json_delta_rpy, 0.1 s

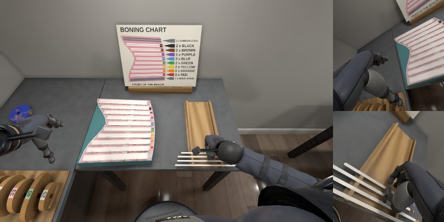R 348 -256 791, -10 3 -99, 97 -22 -10, 1, tips 17 35 106, 18 59 108, 7 43 74, -10 41 66, -21 39 59. L 401 268 1034, 0 0 -100, -100 0 0, 96, tips 15 12 123, 21 -106 124, 4 -106 125, -13 -107 122, -28 -104 102. Base. Head -13 53. Camera 121 -16 1468, 58 -13 -80, -22 -98 0

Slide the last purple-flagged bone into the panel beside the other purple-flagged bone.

{"right": {"position": {"x": -0.5, "y": 0.1, "z": -0.6}}}
